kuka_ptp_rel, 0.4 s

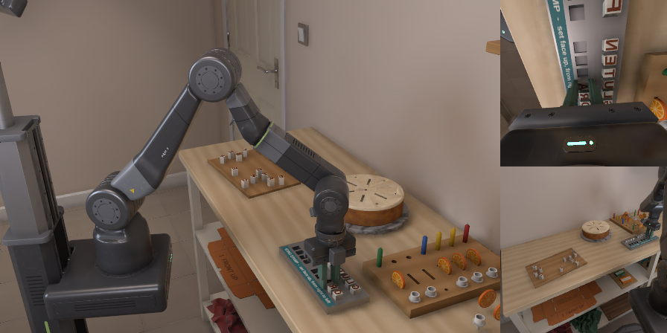R joints 15 47 79 0 53 58, 567 -199 34, 0 1 -100, 96 29 0, 19. Torso joints 466. Base. Camera 339 -1179 802, 5 91 -42, 100 -7 -4

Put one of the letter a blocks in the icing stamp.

PTP_REL {A1 0.00, A2 -0.14, A3 -0.01, A4 0.01, A5 0.15, A6 -0.01}
GRIP(31.4)
